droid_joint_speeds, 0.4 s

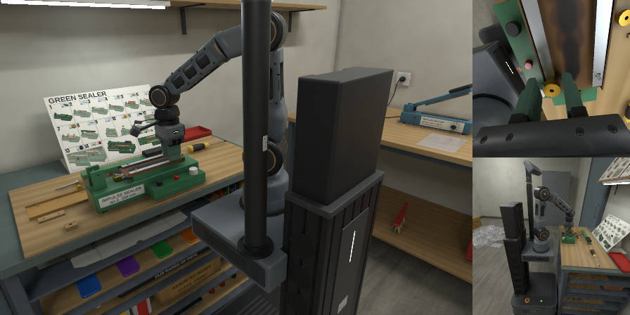R joints -31 -6 130 0 55 -56, 320 155 119, 0 0 -100, 100 -7 0, 31. Torso joints 430. Base. Camera -452 576 467, 68 -62 -39, -68 -74 -2

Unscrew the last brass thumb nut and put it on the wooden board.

[-0.01, 0.00, 0.00, -0.01, 0.01, 2.27, 0.67, 0.000, 0.000, 0.000, 0.000]
